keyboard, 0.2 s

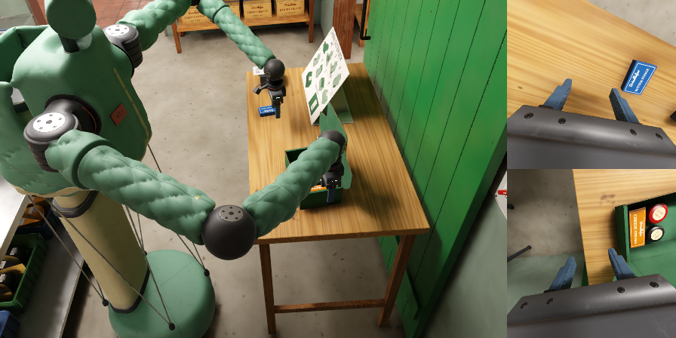R 169 1071 959, 0 100 0, -17 0 99, 60. L 17 1164 1538, 0 100 0, -17 0 98, 70. Base. Camera 1263, -5 70 71, 100 7 0

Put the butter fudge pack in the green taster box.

L> a18 f9 w53
